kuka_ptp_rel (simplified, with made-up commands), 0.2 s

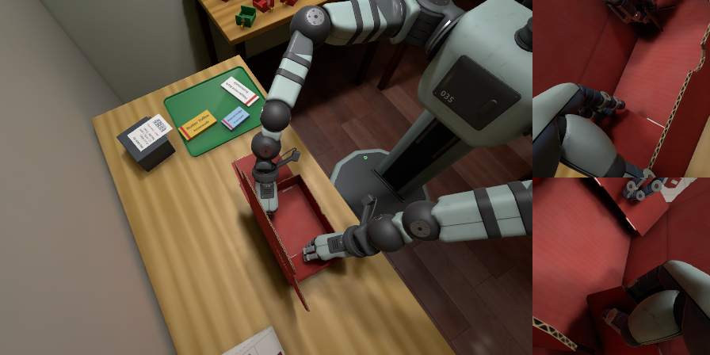R joints 99 28 65 72 34 -15 -100, 621 -110 35, 13 -7 -99, 47 88 0, 0, tips 16 35 102, 16 45 105, 3 40 102, -9 37 100. L joints 127 7 27 94 14 -6 -30, 564 69 63, -7 6 -100, -86 49 9, 81, tips 14 11 103, 20 -84 106, 4 -89 105, -10 -94 101. Torso joints 679. Base. Camera 731 77 759, -20 -33 -92, -82 57 -3

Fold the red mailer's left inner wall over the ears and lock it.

R: PTP_REL {A1 0.02, A2 0.02, A3 0.01, A4 0.07, A5 0.01, A6 0.05, A7 0.02}
L: PTP_REL {A1 -0.45, A2 -0.57, A3 -1.65, A4 -2.95, A5 -1.49, A6 -6.98, A7 -5.73}
L: SET_thumb({thumb_x 0.0, thumb_y -1.1, thumb_z 0.0})
L: SET_ring({ring_x 0.0, ring_y 0.9, ring_z -0.1})
SET_base({forward -0.1, left -0.1, turn_left -0.05})
